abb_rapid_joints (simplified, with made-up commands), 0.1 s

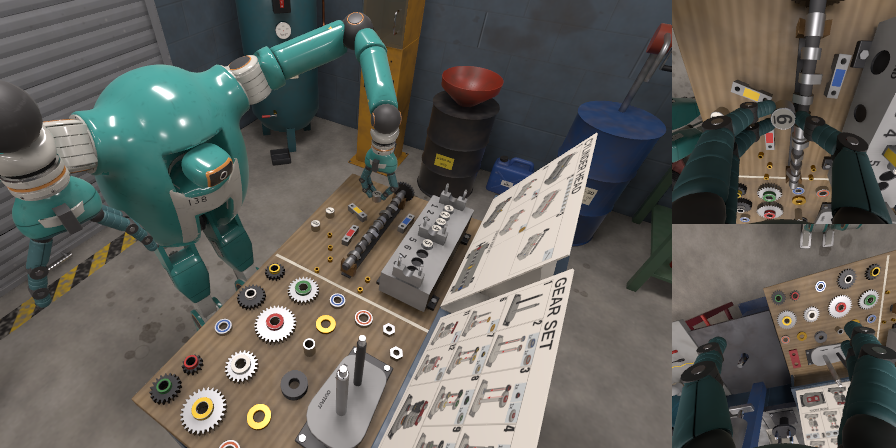R joints 125 85 -84 96 -62 107 131, 418 -319 1205, 0 0 -100, 0 100 0, 126, tips 0 -75 146, 12 74 147, -12 74 147. L joints 110 89 -112 112 -79 66 50, 412 362 932, -1 0 -100, 98 19 0, 20, tips 0 20 145, 12 -17 146, -12 -17 147. Torso joints 471. Base. Camera 901 -342 1629, -49 53 -70, 73 69 1
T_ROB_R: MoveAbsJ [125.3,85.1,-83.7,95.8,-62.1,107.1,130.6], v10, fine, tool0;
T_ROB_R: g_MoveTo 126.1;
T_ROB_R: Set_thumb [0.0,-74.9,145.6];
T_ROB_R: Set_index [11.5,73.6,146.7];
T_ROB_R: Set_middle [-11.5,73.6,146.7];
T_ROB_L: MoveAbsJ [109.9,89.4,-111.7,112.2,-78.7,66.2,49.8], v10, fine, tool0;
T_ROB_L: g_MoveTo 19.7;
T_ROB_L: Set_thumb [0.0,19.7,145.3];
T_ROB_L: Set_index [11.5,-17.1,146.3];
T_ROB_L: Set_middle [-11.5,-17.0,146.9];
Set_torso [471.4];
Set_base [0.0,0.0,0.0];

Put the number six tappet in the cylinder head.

T_ROB_R: MoveAbsJ [125.4,85.2,-83.6,95.8,-62.0,107.1,130.6], v10, fine, tool0;
T_ROB_L: MoveAbsJ [111.2,80.8,-109.3,101.0,-73.5,69.0,47.0], v500, fine, tool0;
T_ROB_L: g_MoveTo 4.8;
T_ROB_L: Set_thumb [0.0,11.3,142.6];
T_ROB_L: Set_index [11.5,-12.4,145.0];
T_ROB_L: Set_middle [-11.5,-9.6,144.8];
Set_base [-0.1,0.2,0.0];
